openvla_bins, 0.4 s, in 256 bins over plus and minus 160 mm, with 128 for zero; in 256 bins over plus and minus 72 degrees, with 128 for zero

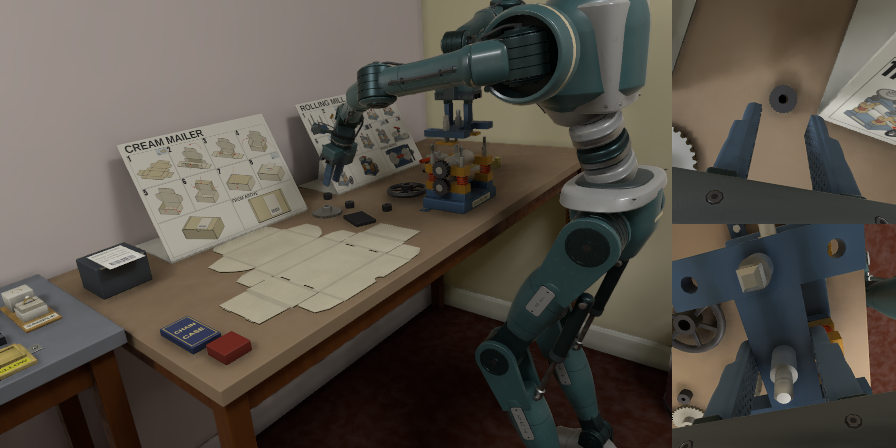R 322 -254 1377, 11 93 34, 73 16 -67, 41. L -13 -132 1566, -23 79 56, 62 -33 72, 36. Base. Camera 471, -10 -93 -34

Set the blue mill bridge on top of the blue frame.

129 146 133 128 128 128 71 128 128 128 128 128 128 82 128 128 128
